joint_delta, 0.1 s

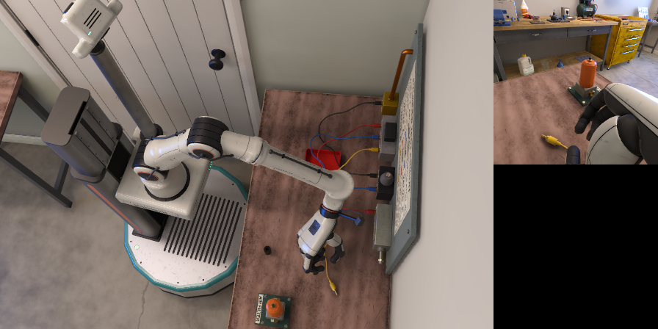R joints -3 36 85 -73 90 138, 691 -164 62, 37 -33 -87, -67 -74 -1, 11, tips 24 43 154, 25 90 156, 9 62 105, -14 57 94, -30 55 84. Torso joints 458. Base. Camera 727 -517 1739, -21 34 -92, 95 29 -11

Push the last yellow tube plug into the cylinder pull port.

R510538471494524527499t500500500i500500500m500500500r500501500l500500500 B500500500
